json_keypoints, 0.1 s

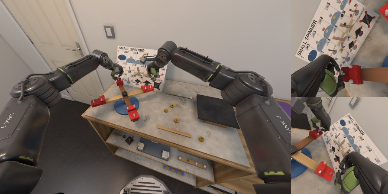R 627 -6 180, 0 0 -100, 91 42 0, 4, tips 18 33 106, 18 59 108, 7 43 68, -10 41 61, -21 40 55. L 712 243 127, 15 23 -96, -85 53 -1, 4, tips 18 -33 107, 18 -59 108, 6 -43 69, -10 -41 61, -22 -40 55. Base. Head 3 44. Camera 107 5 519, 72 4 -69, 5 -100 0
{"right": {"points": [626.5, -6.2, 299.6, 615.9, -11.2, 179.6, 637.2, -1.3, 179.6], "thumb": [18.3, 32.6, 106.5], "index": [18.2, 58.8, 108.2], "middle": [6.6, 43.5, 68.1], "ring": [-9.7, 41.4, 60.5], "little": [-21.3, 40.0, 54.8]}, "left": {"points": [693.6, 216.3, 242.3, 701.7, 249.6, 126.7, 721.8, 237.0, 126.9], "thumb": [17.8, -32.6, 106.9], "index": [18.5, -59.2, 107.6], "middle": [6.4, -43.5, 68.6], "ring": [-9.7, -41.0, 61.1], "little": [-21.8, -40.4, 55.1]}, "base": [0.0, 0.0, 0.000], "head": [0.053, 0.760]}

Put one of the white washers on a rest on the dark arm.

{"right": {"points": [626.5, -6.1, 299.6, 617.1, -10.5, 179.6, 635.9, -1.8, 179.6], "thumb": [17.5, 34.3, 105.7], "index": [18.3, 56.4, 107.3], "middle": [6.6, 43.5, 68.0], "ring": [-9.8, 41.6, 60.4], "little": [-20.9, 40.0, 54.7]}, "left": {"points": [694.7, 217.0, 241.2, 703.3, 249.2, 125.5, 720.2, 238.6, 125.5], "thumb": [18.3, -35.5, 105.7], "index": [19.1, -57.2, 106.6], "middle": [6.4, -43.5, 68.5], "ring": [-9.8, -41.1, 61.5], "little": [-21.5, -40.4, 55.1]}}
